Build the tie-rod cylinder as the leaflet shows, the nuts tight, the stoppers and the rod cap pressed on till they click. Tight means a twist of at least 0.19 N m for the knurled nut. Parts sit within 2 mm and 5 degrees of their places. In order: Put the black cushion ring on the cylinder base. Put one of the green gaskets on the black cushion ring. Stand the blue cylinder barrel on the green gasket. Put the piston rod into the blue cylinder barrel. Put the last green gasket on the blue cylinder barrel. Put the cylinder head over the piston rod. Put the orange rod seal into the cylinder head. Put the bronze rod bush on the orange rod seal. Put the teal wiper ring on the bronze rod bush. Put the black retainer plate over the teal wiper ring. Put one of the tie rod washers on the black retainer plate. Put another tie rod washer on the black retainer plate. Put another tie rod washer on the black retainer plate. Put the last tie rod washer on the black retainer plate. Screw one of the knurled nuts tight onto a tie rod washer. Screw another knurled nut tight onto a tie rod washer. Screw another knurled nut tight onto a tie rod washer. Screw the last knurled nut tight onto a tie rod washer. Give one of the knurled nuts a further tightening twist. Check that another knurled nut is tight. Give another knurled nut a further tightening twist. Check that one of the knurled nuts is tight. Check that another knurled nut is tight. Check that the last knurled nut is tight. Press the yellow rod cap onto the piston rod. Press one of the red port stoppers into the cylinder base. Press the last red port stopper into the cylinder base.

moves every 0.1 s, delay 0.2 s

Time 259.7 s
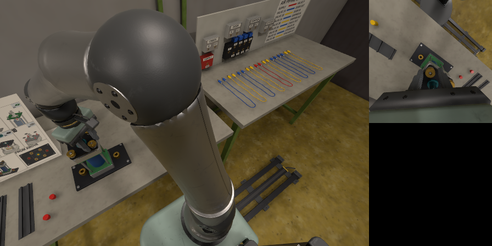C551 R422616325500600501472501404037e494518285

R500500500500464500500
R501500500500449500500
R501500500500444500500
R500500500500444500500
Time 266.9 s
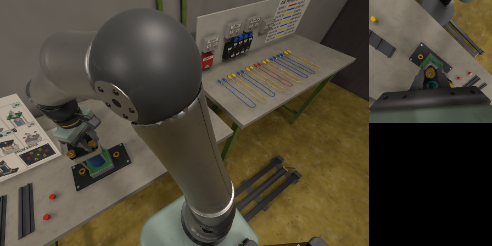C551 R422617325500600500486500401032e494518286

R500500500500443500500
R500500500500444500500
R500500500500444500500
R500500500500443500500
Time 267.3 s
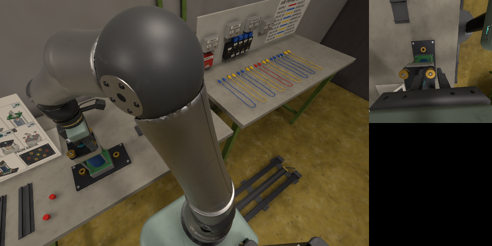C551 R422617325500600500564500424032e494518287

R500500500500444500500
R500500500500444500500
R500500500500444500500
R500500500500444500500
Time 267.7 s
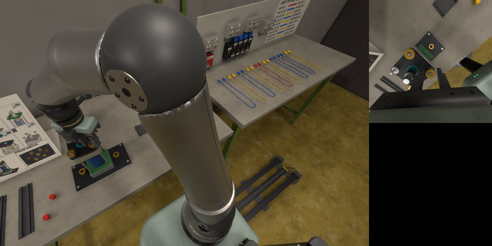C551 R422617325500600500600500499032e495518288

R500500500500444500500
R500500500500444500500
R500500500500443500500
R500500500501443500500
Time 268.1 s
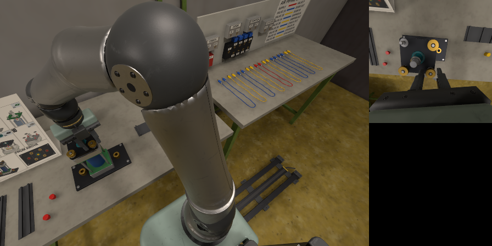C551 R422617325500600500567500574032e496518290

R500500500501444500500
R500500500500444500500
R500500500500444500500
R500500500500444500500
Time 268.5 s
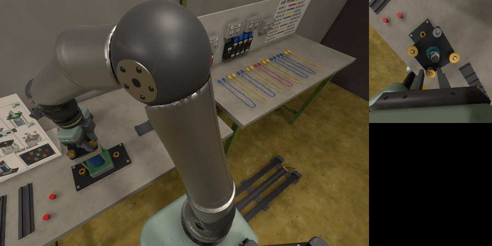C551 R422617325500600500487500599032e497518291

R500500500500444500500e500500500
R500500501500444500500
R500500500500443500500
R500500500500443500500
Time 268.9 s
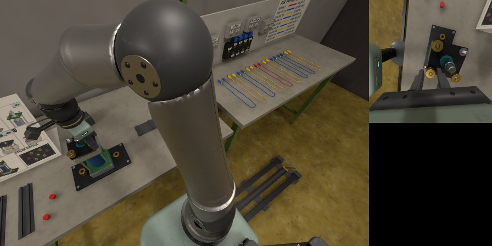C551 R423617325500600500417500556032e497518292

R500500500501444500500
R500500500501444500500
R500500500500444500500
R500500500500448500468
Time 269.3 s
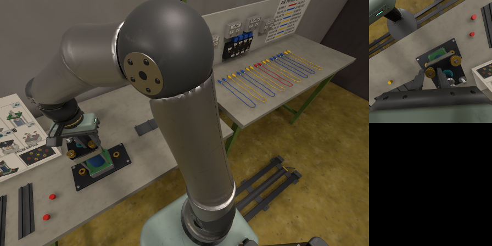C551 R423617325500600500404500473032e498518294

R500500500500467500500
hold
hold
R500500500500504500500
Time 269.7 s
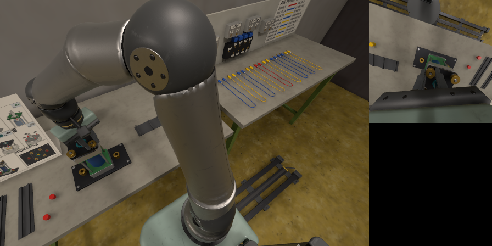C551 R422617325500600500444500417023e498518295

R500500500500524500500
R500500500500545500500
R500500500500554501500
R500500500500556501500
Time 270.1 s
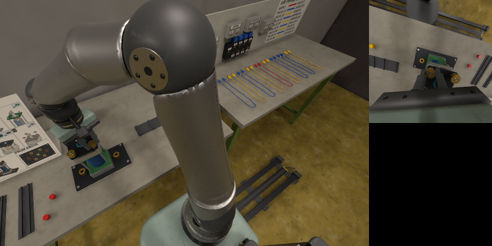C551 R422617325500600500433500426023e498518295

R500500500499557500500
R500500500499557500500
R500500500500556500500
R500500500500556500500
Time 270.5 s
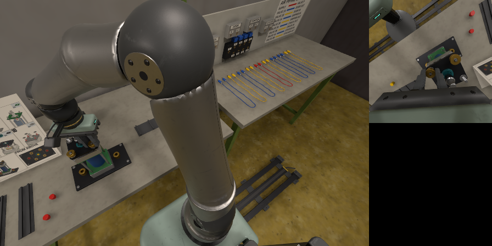C551 R423617325500600500400500500023e497518293

R500500500500556500500
R500500500500556500500
R500500500500557500500
R500500500500557500500
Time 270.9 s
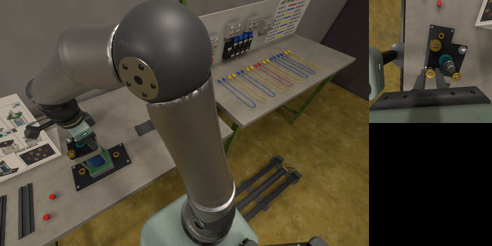C551 R423617325500600500435500576023e497518292

R500500500500556500500
R500500500500556500500
R500500500500556501500
R500500500500556501500
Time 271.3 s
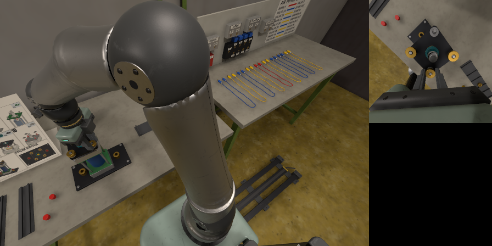C551 R423617325500600500515500599023e496518290

R500500500500556500500
R500500500499556500500
R500500500499557500500
R500500500499557500500
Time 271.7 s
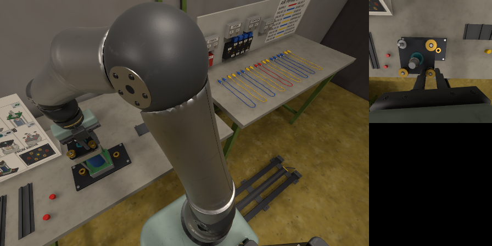C551 R423617325500600500584500554023e495518289

R500500500500556500500
R500500500500556500500
R500500500500556500500
R500500500500556500500
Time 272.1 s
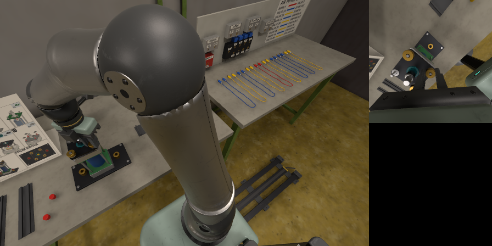C551 R422617325500600500596500471023e495518288

R500500500500556500500
R500500500500557500500
R500500500500557500500
R500500500500552500500
